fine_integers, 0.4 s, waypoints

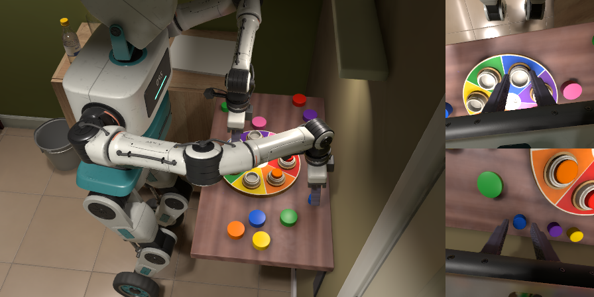R 628 -107 43, 13 2 -99, -11 99 0, 50. L 367 24 50, 0 0 -100, -12 99 0, 45. Base. Camera 527 -854 1094, -14 62 -77, 97 22 0
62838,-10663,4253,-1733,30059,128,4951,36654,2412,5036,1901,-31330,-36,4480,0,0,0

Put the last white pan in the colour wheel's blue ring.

62781,-10736,2977,-1723,30053,129,4951,36615,2446,4034,1912,-31354,-27,3689,-2,1,0
